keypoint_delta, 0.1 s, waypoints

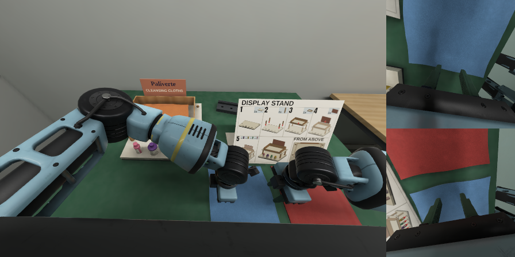R 294 500 143, 1 100 0, -2 0 -100, 44. L 96 500 147, -1 100 1, -3 1 -100, 44. Base. Camera 1371, 0 74 67, 100 0 0

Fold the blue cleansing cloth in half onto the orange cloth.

R498527500500499502500500502 L499527500500500503500499503 B500500500
